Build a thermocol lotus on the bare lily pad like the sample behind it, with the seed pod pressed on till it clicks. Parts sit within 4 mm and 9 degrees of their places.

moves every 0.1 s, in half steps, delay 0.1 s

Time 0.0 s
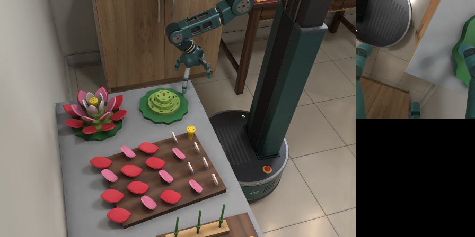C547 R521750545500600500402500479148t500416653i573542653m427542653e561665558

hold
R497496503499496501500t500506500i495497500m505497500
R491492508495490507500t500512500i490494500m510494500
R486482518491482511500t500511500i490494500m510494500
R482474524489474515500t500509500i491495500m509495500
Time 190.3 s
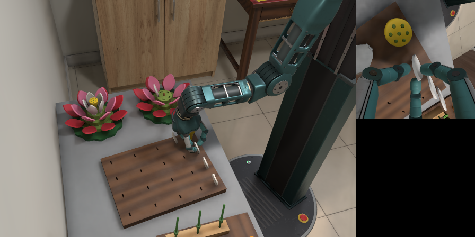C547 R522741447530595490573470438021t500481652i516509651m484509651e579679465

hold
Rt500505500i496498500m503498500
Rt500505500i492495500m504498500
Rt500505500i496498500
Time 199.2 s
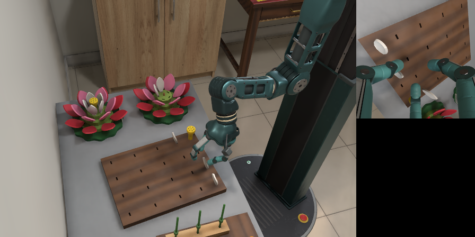C547 R529728421462592488420473554046t500468653i527516653m473516652e594682469

R521518450495514479500
R516518467497510484500
R511516483
R506510494499502496500
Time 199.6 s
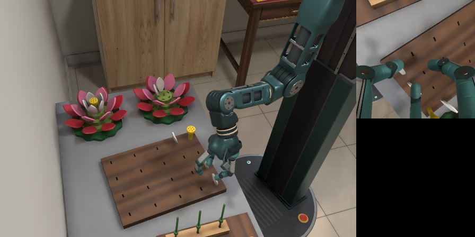C547 R532732413471595489422484561046t500468653i527516653m473516652e590681466

hold
R500500500
hold
hold
R502508499
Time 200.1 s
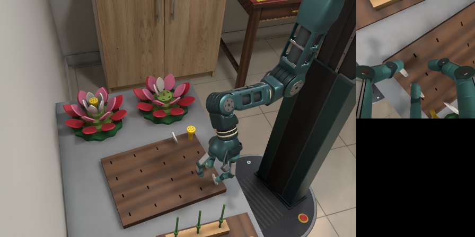C547 R533732413472595489422485561046t500468653i527516653m473516652e590681466

R504516501498498501500
R505526502
R508534504
R508534504
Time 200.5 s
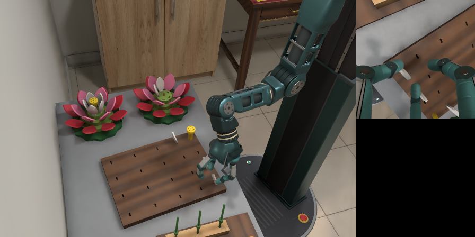C547 R534738414472595488422485561046t500468653i527516653m473516652e592681467

R508530504
R505522502
R503512501
R503506501
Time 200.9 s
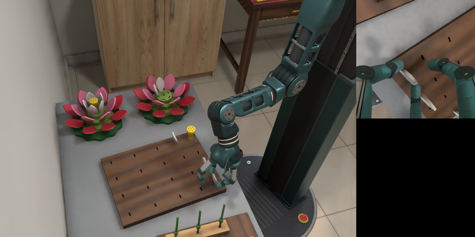C547 R535743414472595487422485561046t500468653i527516653m473516652e593681468

hold
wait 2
Rt500506499i495497499m504498500
hold
Rt500505500i495497500m504498500
